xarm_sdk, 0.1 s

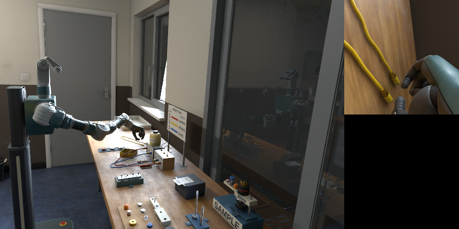R 708 116 43, 26 -50 -83, 88 48 -1, 6, tips 17 32 107, 18 63 108, 6 44 74, -10 40 66, -21 39 59. Base. Camera 170 -1677 653, 40 90 -20, 92 -39 5
arm.set_servo_cartesian([707.9, 116.3, 42.9, -179.5, 34.2, 118.9])
arm.set_gripper_position(55)
arm.move_thumb(17.3, 31.9, 106.6)
arm.move_index(17.8, 62.5, 107.7)
arm.move_middle(6.0, 43.7, 74.1)
arm.move_ring(-10.0, 39.9, 65.8)
arm.move_little(-21.2, 38.6, 59.2)
base.move(0.0, 0.0, 0.0)

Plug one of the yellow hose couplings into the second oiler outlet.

arm.set_servo_cartesian([708.6, 118.1, 36.3, -179.5, 34.2, 119.0])
arm.set_gripper_position(54)
arm.move_thumb(17.2, 32.0, 106.7)
arm.move_index(17.8, 61.7, 107.5)
arm.move_middle(5.9, 44.0, 74.5)
arm.move_ring(-10.1, 39.9, 65.0)
arm.move_little(-20.8, 38.8, 58.4)
